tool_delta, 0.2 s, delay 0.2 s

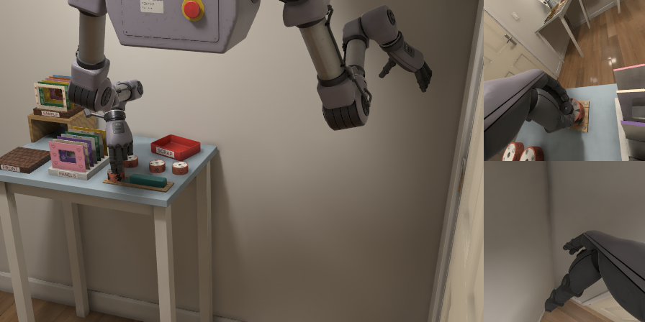R 464 475 1684, -1 87 48, 98 10 -17, 96, tips 15 -12 123, 26 105 124, 5 106 125, -16 106 122, -40 102 103. L -384 768 1705, 0 100 -1, -29 1 96, 29, tips 15 -26 124, 23 -70 125, 5 -70 125, -11 -41 62, -27 -39 55. Base. Camera 816, 0 40 92, 100 -1 0

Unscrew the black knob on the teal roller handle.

R500500500 L500500500500500500504t500503500i500499500m500499501r500501505l500501504 B500500500
